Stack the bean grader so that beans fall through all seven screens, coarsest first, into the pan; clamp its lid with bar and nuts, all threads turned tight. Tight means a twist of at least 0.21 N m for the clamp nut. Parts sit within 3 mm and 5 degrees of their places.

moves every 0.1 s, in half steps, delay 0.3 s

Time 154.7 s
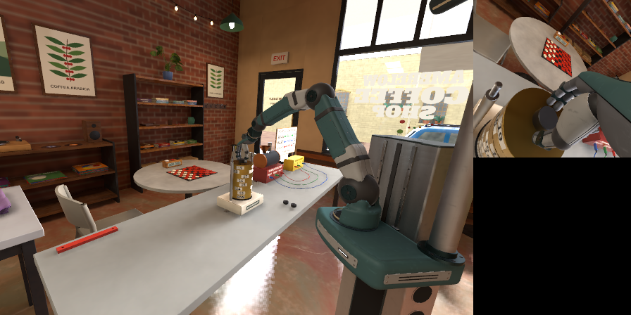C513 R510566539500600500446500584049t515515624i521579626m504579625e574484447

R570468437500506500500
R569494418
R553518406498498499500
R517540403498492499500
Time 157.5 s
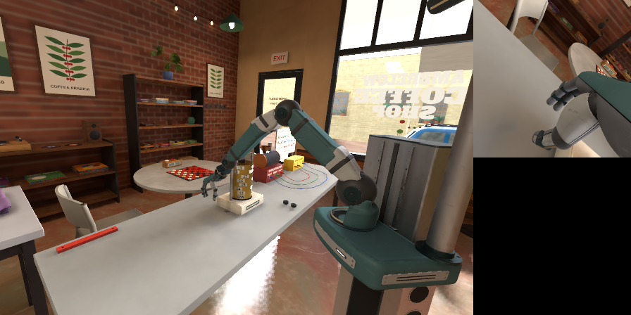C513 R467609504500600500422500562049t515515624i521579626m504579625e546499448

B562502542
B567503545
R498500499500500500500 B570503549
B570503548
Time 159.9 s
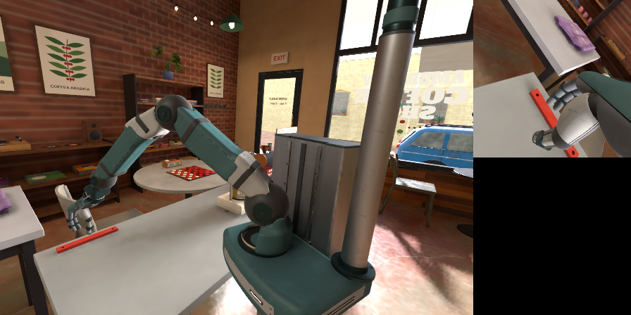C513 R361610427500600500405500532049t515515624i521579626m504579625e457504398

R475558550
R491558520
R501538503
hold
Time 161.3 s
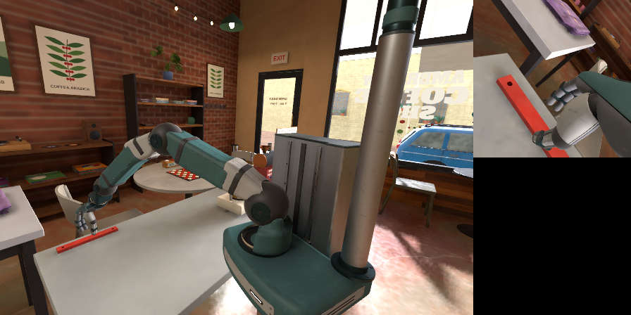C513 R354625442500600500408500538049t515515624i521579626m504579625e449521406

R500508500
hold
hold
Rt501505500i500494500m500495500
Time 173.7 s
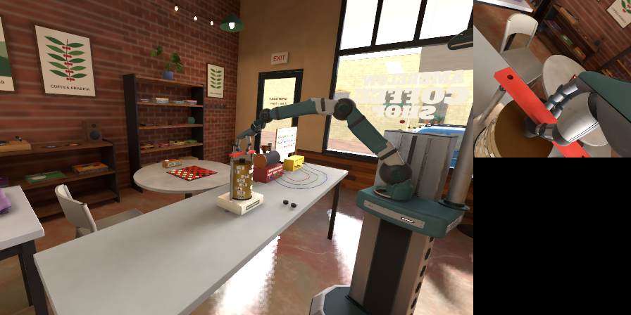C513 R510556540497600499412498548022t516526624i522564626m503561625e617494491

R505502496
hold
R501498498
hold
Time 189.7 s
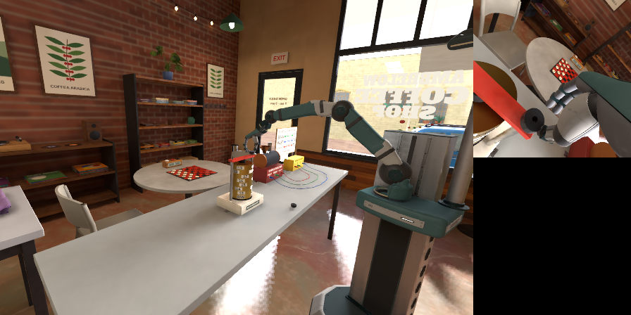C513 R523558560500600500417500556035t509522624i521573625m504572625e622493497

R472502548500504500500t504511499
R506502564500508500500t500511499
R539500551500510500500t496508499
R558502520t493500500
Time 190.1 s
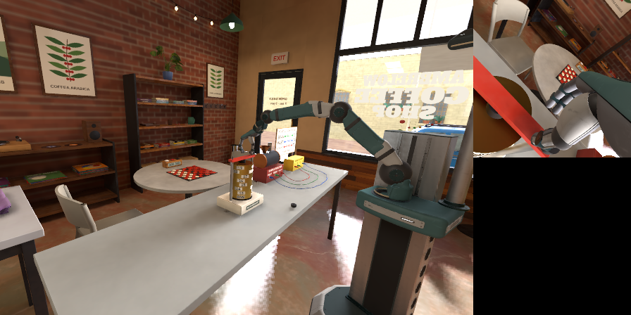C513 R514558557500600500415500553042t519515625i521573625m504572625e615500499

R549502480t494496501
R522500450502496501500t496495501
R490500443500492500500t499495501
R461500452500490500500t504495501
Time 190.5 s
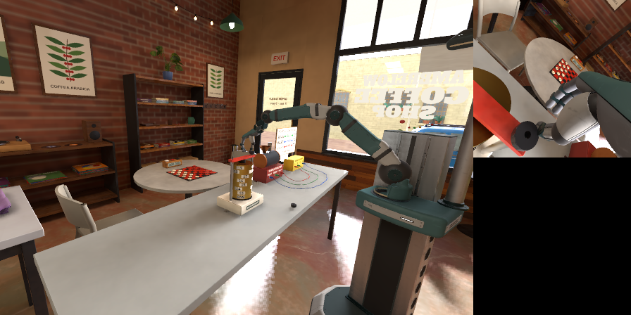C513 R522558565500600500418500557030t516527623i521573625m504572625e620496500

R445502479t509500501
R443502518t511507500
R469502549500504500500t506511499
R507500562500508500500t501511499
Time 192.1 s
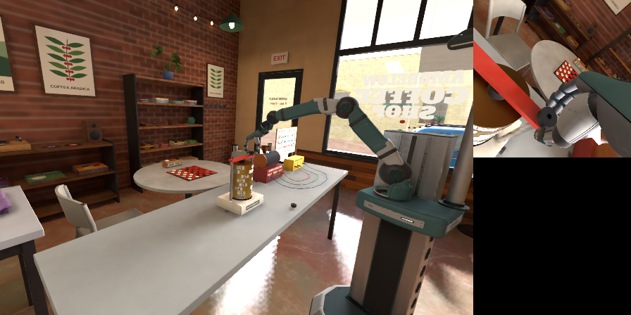C513 R524558556500600500416500555037t515520624i521573625m504572625e623491495

hold
hold
R470500492500496500500
R442498489500494500500
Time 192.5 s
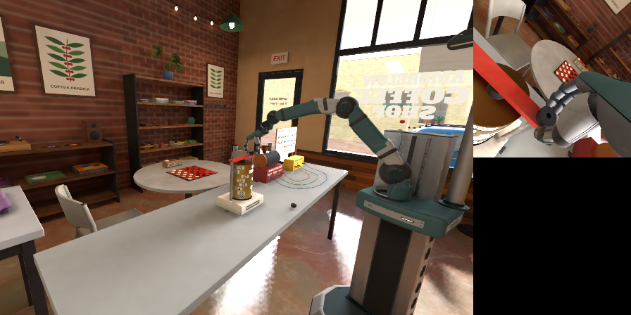C513 R525558556500600500416500555036t515521624i521573625m504572625e624491495

R435500508
R453502537500500500500t501507499
R490502557500506500500t499508499
R525502559500510500500t495507499
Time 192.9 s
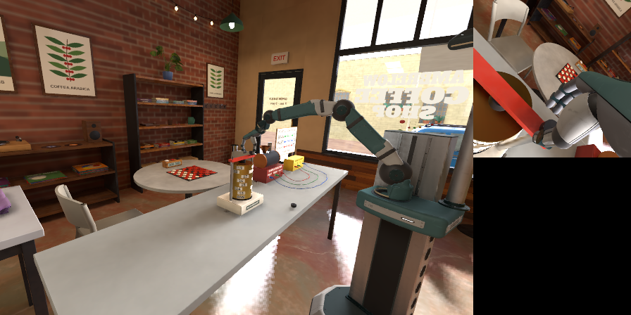C513 R518558555500600500415500553042t515515625i521573625m504572625e620494496

R551500532502508501500t493501500
R557500499502504501500t495498500
R536498463502498501500t499497500
R507502444500494500500t501497500
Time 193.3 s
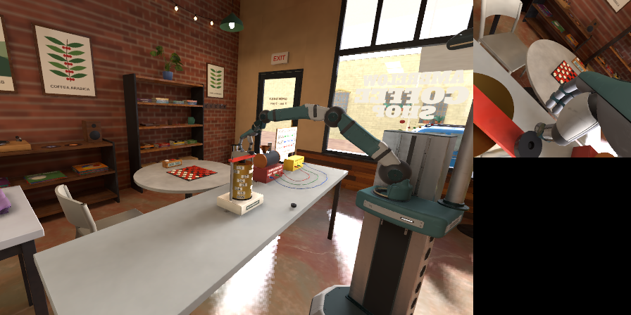C513 R517558565501600500418501557031t516526624i521573625m504572625e615502502

R473502447498490499500t503497501
R451502462498492499500t508498501
R443502499t510505501
R455502536500502500500t507510500
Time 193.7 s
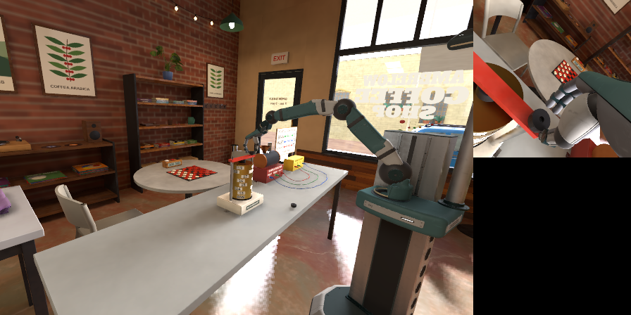C513 R522558557500600500416500554041t508516624i521573625m504572625e621493496

R491502558500506500500t502508499
R525500556500510500500t499505499
R550500534502508501500t495501500
R557502501502504501500t493496501
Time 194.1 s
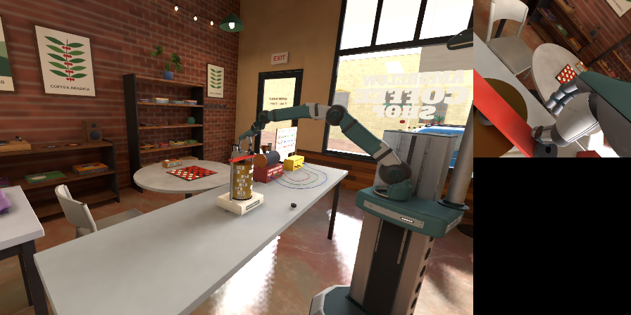C513 R514558561500600500416500554034t522523624i521573625m504572625e614501500

R540500463500498500500t495494501
R509500442500494500500t498493501
R474502445500490500500t501494500
R451502462500490500500t507496501
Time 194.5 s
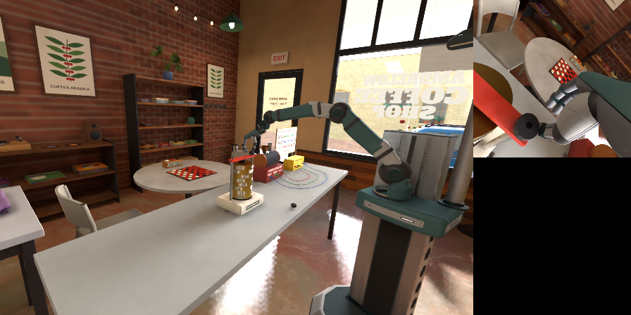C513 R523558563500600500418500557031t513526624i521573625m504572625e621495499

R444502497498496499500t509504500
R455502534498502499500t507509500
R490502557500508500500t502510499
R522500562502510501500t498508499
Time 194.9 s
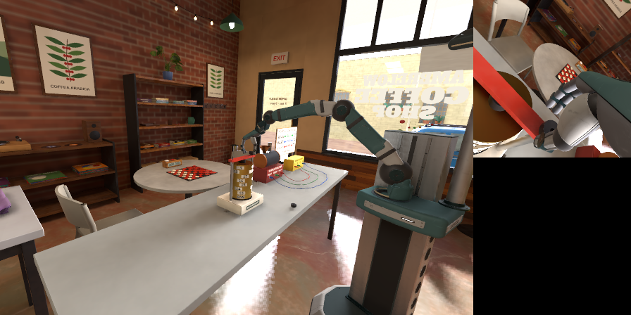C513 R517558555500600501415500552045t513512625i521573625m504572625e620494496

R527500541t494503500
R513502517t493497501
Rt497497500
Rt499497500
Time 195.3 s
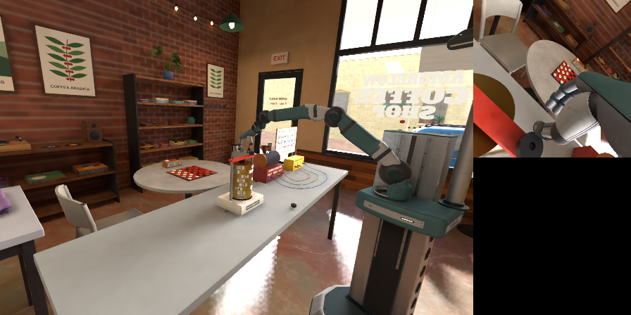C513 R516558565500600500417500556031t519526624i521573625m504572625e615502502

R505500499
R525500494500502500500
R542500483
R534500462500498500500
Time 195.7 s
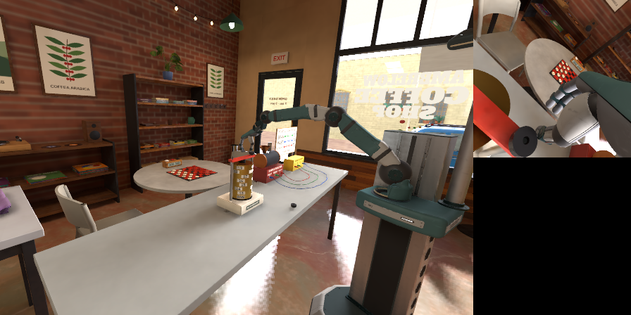C513 R517559566500600500417500556035t515522624i521573625m504572625e616501502

R509500442500494500500t501498501
R474500445500492500500t502498501
R451500462498492499500t507500501
R444500500t508506500
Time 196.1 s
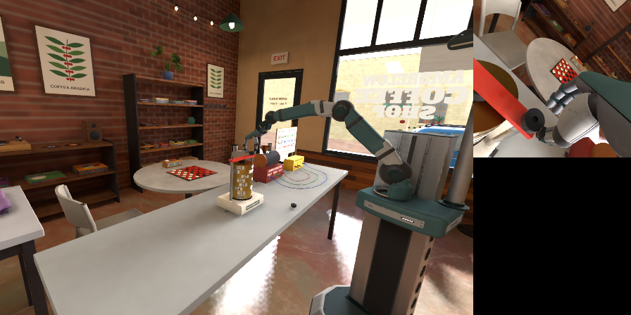C513 R523559560500600501417499555037t509520624i521573625m504572625e622493497

R454502535500502500500t505509499
R490502557500506500500t502507499
R525500559500510500500t499505499
R551500535502508501500t495501500
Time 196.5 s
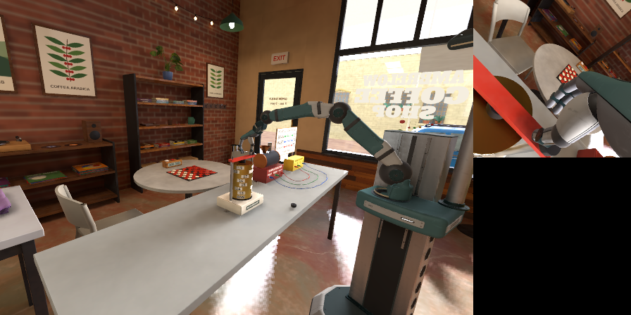C513 R515559556501600500415500552039t518518625i521573625m504572625e617497497

R557500501502504501500t493496500
R538500462500498500500t496494501
R514500445501492498500t498494501
R502498453508482495500t501494501
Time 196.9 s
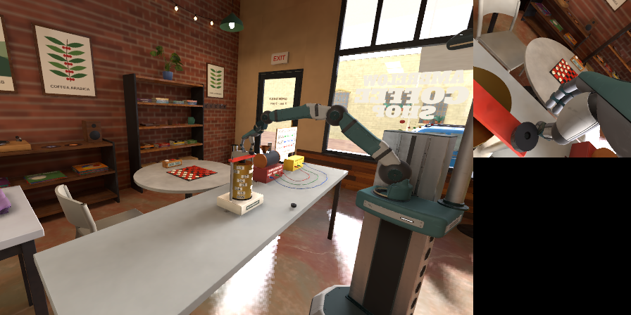C513 R520559566500600500418500557030t517527624i521573625m504572625e617500502

R504496470514474492500t506496501
R505496487518470490500t505499500
R503500495519470491500t503501500
R499500495521470492500t501502500
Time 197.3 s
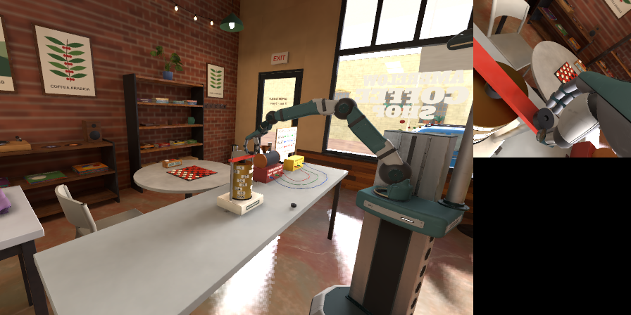C513 R524558556503600506412499548037t513520625i521573625m504572625e623491495

R499500495523470493500t500502500
R500500496523470493500
R501500498522472494500
R501500498514482496500
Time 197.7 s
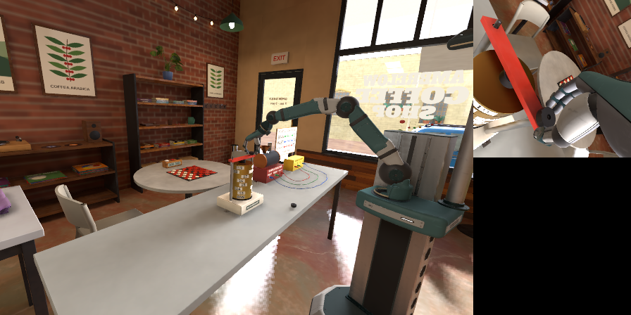C513 R524558556506598519405500530037t516521625i521573625m504572625e623490494

hold
hold
R500500500500500500500
hold
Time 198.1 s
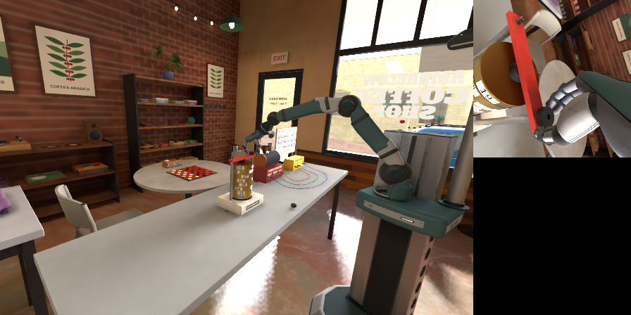C513 R524558556505594533401500514036t515521625i521573625m504572625e624489493

R499500497
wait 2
Rt500505500i500495500m500495500
hold
Rt500505500i500495500m500495500
Rt499500500i500495500m500495500
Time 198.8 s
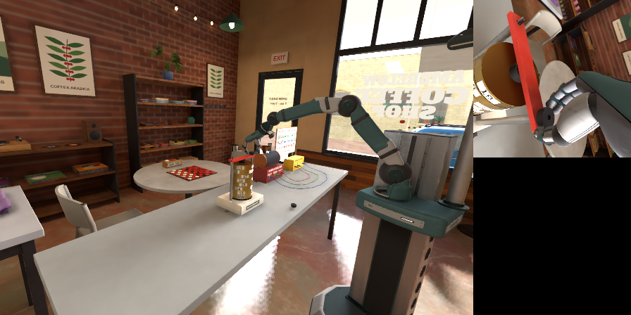C513 R524558556505594533401500514036t515521625i521573625m504572625e624489493

Ri500495500m500495500
Ri500499500m500495500
Rm500495500
Rt501508498i500494498m500499499
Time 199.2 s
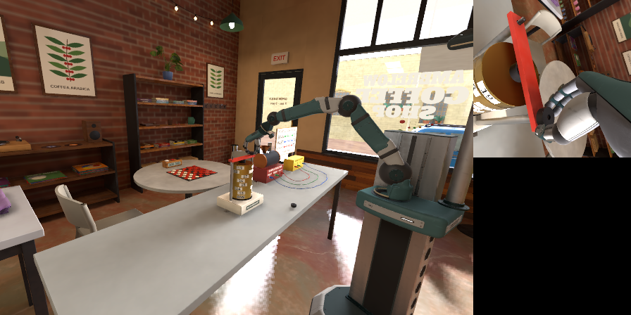C513 R524558556505594533401500514027t515524625i521568626m504565625e624489493

Rt502520495i499486496m501495498
Rt502524493i499483495m501494497
Rm501493497
Rt502523493
Ri500483495m500492497
Rt502524493
Rt502525492i499482494
R500500500499502502500t503529490i498480493m500491496
R501500503492512502500t503531489i498479492
R501498505482522503500
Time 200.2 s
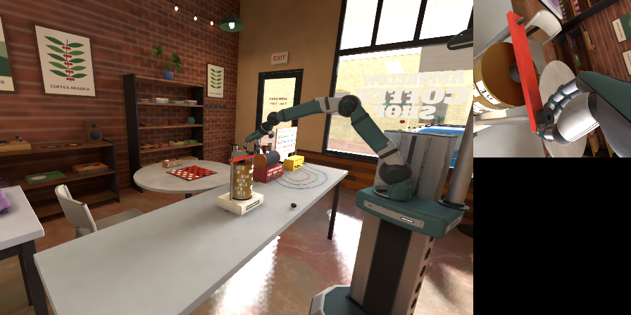C513 R524558556505594533401500514023t515526624i522565626m504563625e624489493

R501498505476530505500m501490496
R501498505478530506500
R503498506486518504500
hold
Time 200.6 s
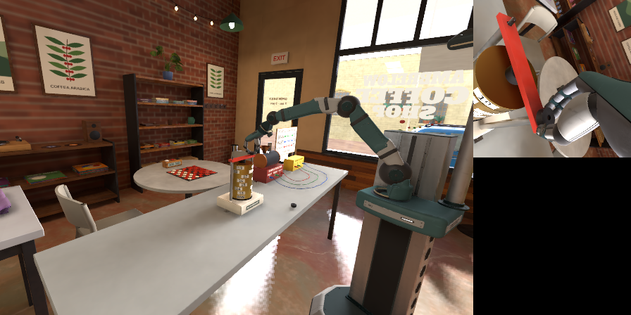C513 R524558556506597524403500524022t514526624i520565625m504562625e624490493

R503500502499502502500
hold
R502500501500500500500
hold
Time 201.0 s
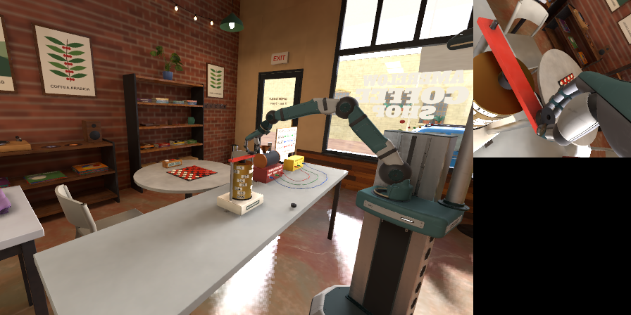C513 R524558556506599515406500535022t514526624i520565625m504562625e623491495

hold
R502500504491512504500
R504500505483526509500t506531488m500491496
R503500506479532511500
R504500505479532511500
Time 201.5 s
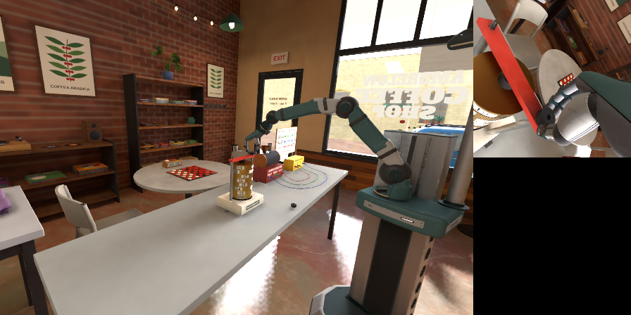C513 R524558556506599515407500536022t514526624i520565625m504563625e623491495

R502500504481532512500
R504500505480534514500
R504500505482534515500
R505500503484532516500
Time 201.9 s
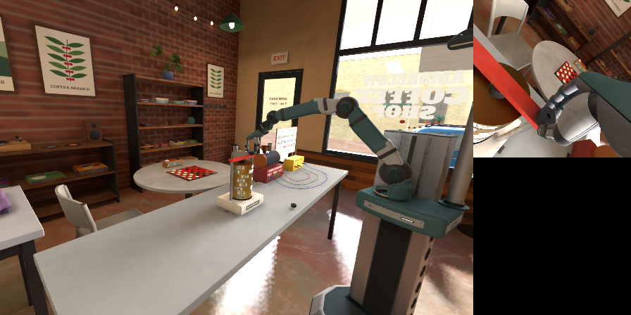C513 R524558556500600500417500555021t513527624i520565625m503562624e623491495

R505500503483532518500
R505500503484532519500t510530489i500478492
R505502503485532521500
R506502501486530520500t512530489
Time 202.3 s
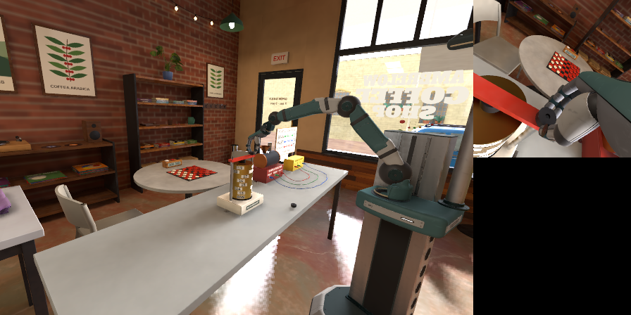C513 R525558556485598487434500575021t510527624i520565625m503562624e626489495

R503502502490518513500
R500500500497508505500t514529489
R500500500
hold
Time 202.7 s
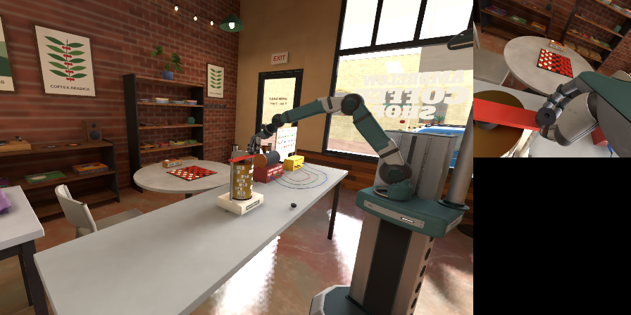C513 R525558556471594483448500586020t509528623i524565626m503562624e628487494

Rt515529489i496478491
hold
Rt512522493i497482494m501494498
Rt503508498i500494498m500498499
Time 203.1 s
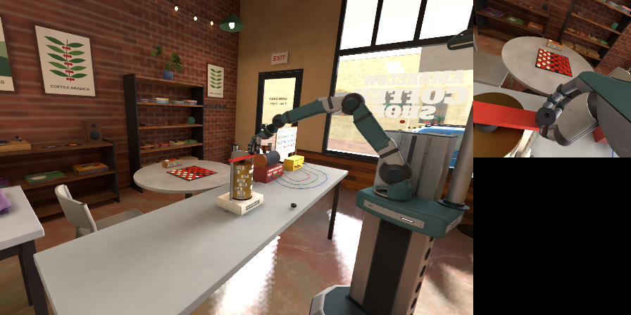C513 R525558556470594482450500586020t510528623i523565626m503562624e628487494

Rt499499500i502501500m500501500
Rt499497500i502503500m500503500
Rt500496500i501505500m500505500
Rt503494500i499507499m500509500
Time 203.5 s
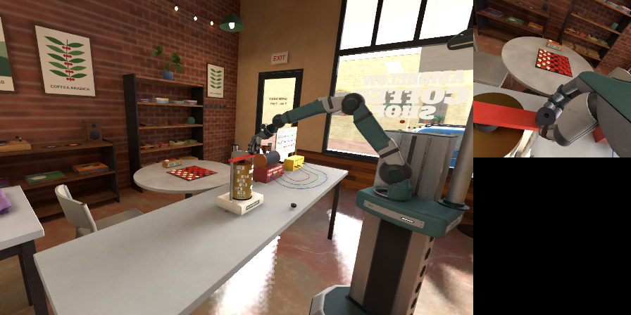C513 R525558557470594482450500586022t511527624i522566626m503562624e628487494

Rt505495501i498504500m501508501
R501500503t504498501i498502500m501505501
hold
Rt501501500
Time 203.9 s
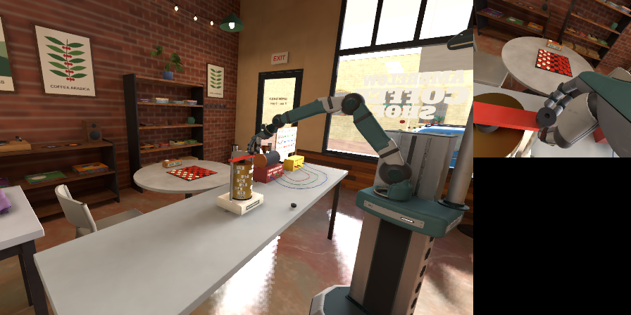C513 R525558556470594482450500586034t511522624i523572625m503569624e628487494

Ri499499500
hold
Rt501500500
R498500499501498498500
R498500496505488491500
R494500494512476484500
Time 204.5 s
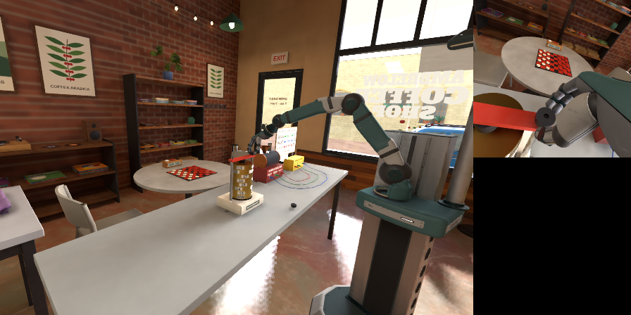C513 R525558557470594483450500586036t515521624i521572626m504573625e628487494

R493498496514470480500
R495498497516470481500
R497498498516468481500
R497498498517468482500
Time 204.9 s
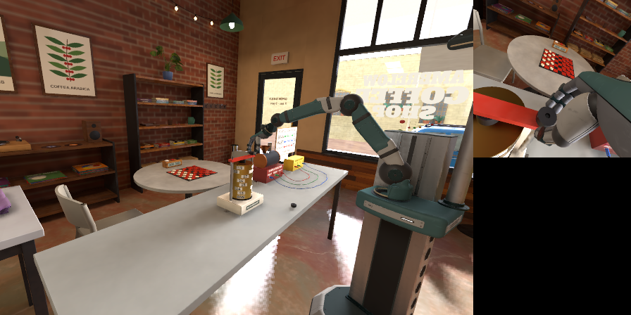C513 R525558556479597485440499580036t515521624i521572626m504573625e627488494

R495498497518468485500
R496500495517470487500
R498500496517470487500
R498500496519468488500
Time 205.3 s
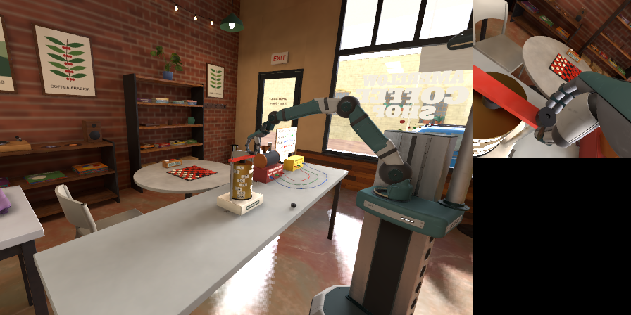C513 R524558556496600495422500563036t515521624i521572626m504573625e624490495

R498500496521468489500
R499498495521468492500
R499500495521468492500
R499500495523468493500
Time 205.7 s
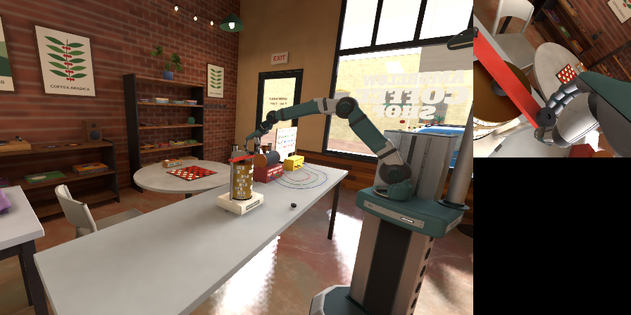C513 R524558556503600507411500546036t515521624i521572626m504573625e623491495

R499502495523470493500
R500500496522472494500
R502500497515482497500
hold
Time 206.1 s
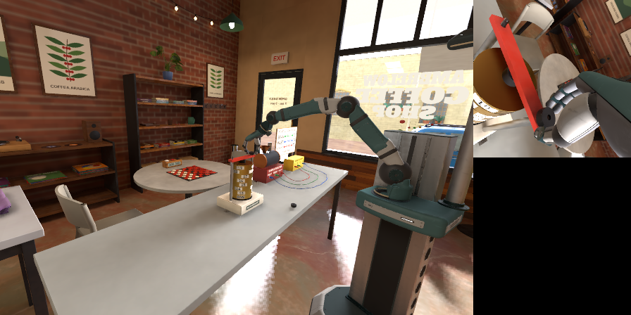C513 R524558556506596526402500522036t515521624i521572626m504573625e624490493

hold
hold
Rt500505500i500494500m500495500
hold
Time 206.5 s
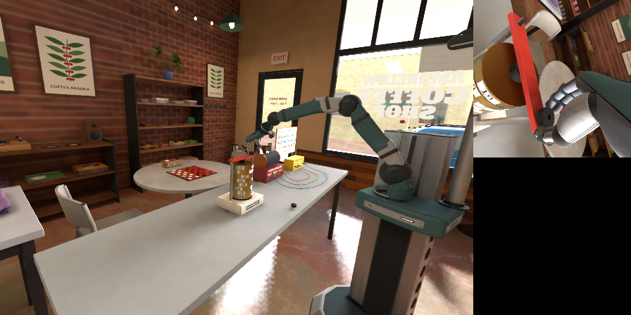C513 R524558556504594533401500514036t515521624i521572626m504573625e625489493

Ri500493500
Rt500499500i500498499m500495500
Rt500499500m500495500
hold
R500500500i500499500
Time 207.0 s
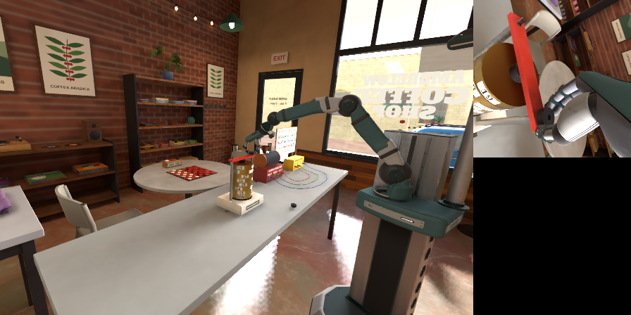C513 R524558556504594533401500514028t515524625i521567626m504568625e625489493

Rt501511498i500493499m500497499
Rt501519495i500488497m500495498
Rt502521494i500487496m500494497
Rt502521494i499486496m500494497
Rt502521494i499485496m500493498
hold
Rm501493498
hold
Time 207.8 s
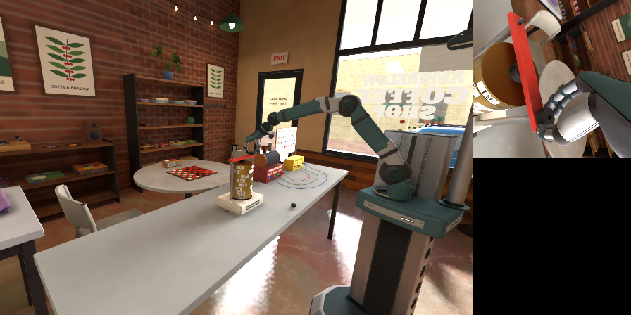C513 R524558556504594533401500514023t515526624i521566625m504563625e625489493

R500500500496506500500
R501500503485518503500
R500500504479526504500
R501500505478530506500t503524493i499485495m500493497
R501500505483524506500t505527491i499484494m500492496
R502500504491514504500t507530490i499482493m500490496
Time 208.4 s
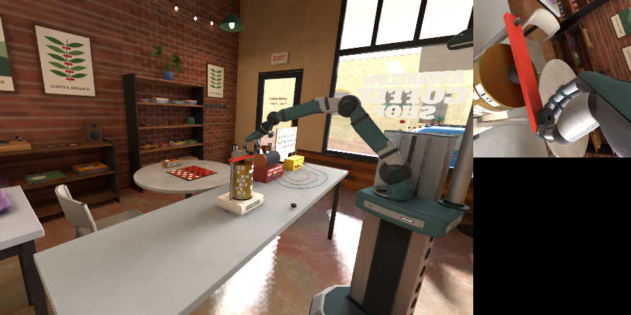C513 R524558556505596528402500519023t514526624i521565626m504563625e624489493

R501500503497504501500t508531489i499482493
Rt509531489
hold
R502500504495508501500
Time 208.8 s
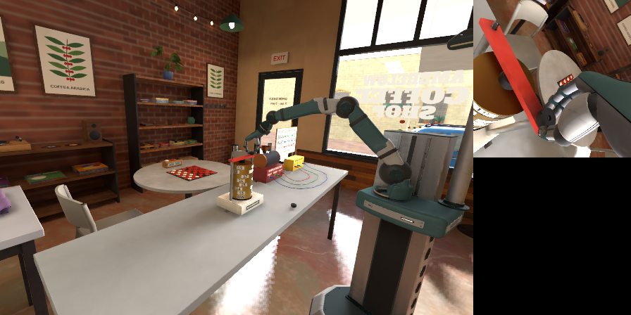C513 R524558556505599515406500535023t511526624i521564625m504563625e623491494

R502498504487520506500
R503498506482528508500
R503500506481532509500t511531488
R504500505481532512500
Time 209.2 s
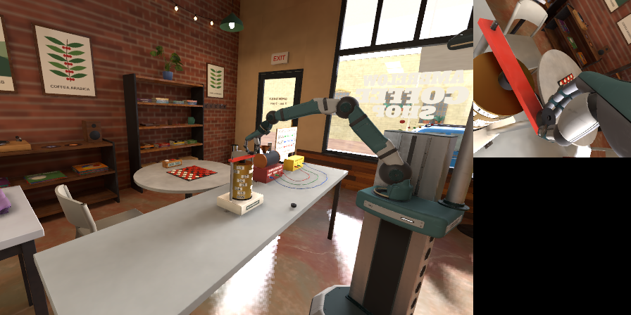C513 R524558556505599514407500536022t511526624i521564625m504563625e623491495

R504500505481532512500
R504500505482532515500t514530489i498481493
R504500505482532515500
R507500504484532516500t517530489
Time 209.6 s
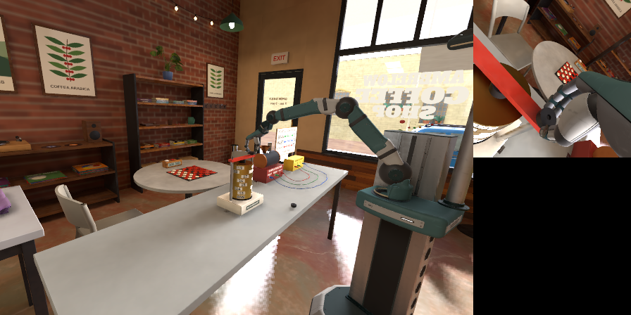C513 R524558556500600500416500555021t509527624i522564625m504563625e623491495

R507502504483532518500
R505502503486526515500t518530488
R503502502493514508500
Rt520530488i499479492
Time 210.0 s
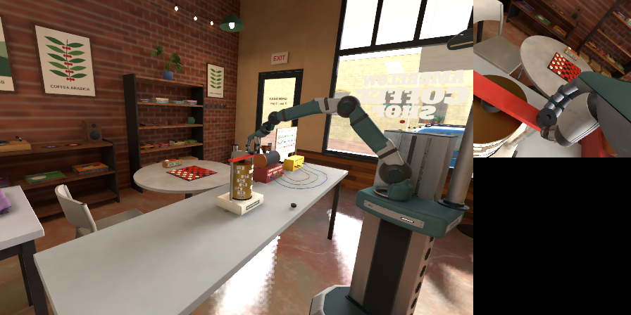C513 R524558556488599489430500572021t508527623i521565625m504563625e625490495

hold
hold
hold
hold
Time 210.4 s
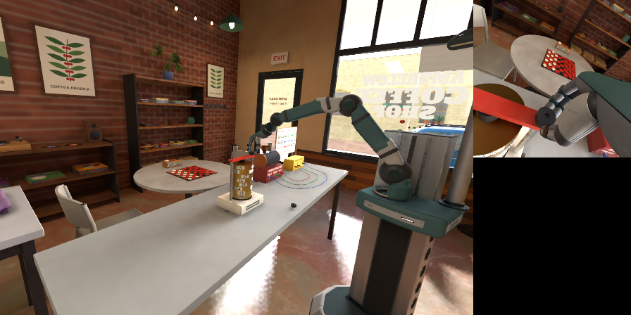C513 R525558557480597485439500579021t510528623i520566625m504562625e627488495

R497500498
hold
Rt518530488m500494497
hold
Rt511519495i499486496m500497499
Rt502503499i500497499m501500500
Rt500498500i500502500m501502501
Rt501496500i500504500m500504500
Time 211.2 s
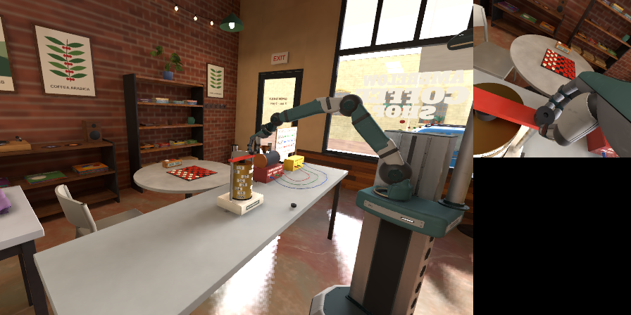C513 R525558557481597485439500579019t511528623i521566625m503560623e627488495

Rt502493500i500507500m500510500
R498502499t504494501i500506500m500511501
Rt504496501i500502500m501510501
R503500502t503500501m501503501
